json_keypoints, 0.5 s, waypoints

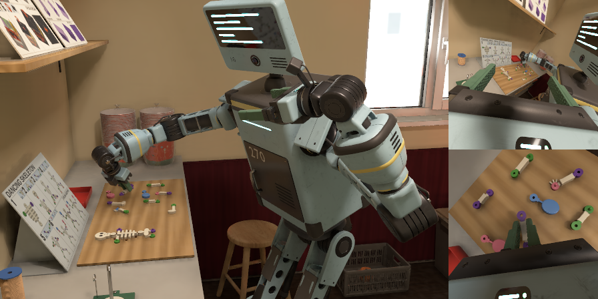R 414 -583 872, -49 -32 -81, -55 84 0, 15. L 334 336 1354, 30 -94 -16, -90 -33 27, 110. Base. Camera 868 1186 1528, -44 -86 -27, -89 46 -2
{"right": {"points": [472.7, -544.5, 969.3, 423.3, -597.7, 872.1, 404.2, -568.7, 872.1]}, "left": {"points": [298.3, 449.0, 1373.2, 275.4, 314.5, 1371.5, 392.9, 357.7, 1336.6]}, "base": [0.0, 0.0, 0.000]}

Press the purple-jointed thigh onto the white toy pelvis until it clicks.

{"right": {"points": [440.6, -461.0, 979.5, 422.9, -529.2, 881.9, 404.4, -521.4, 881.9]}, "left": {"points": [298.5, 449.1, 1373.1, 275.6, 314.5, 1371.4, 393.1, 357.8, 1336.5]}}
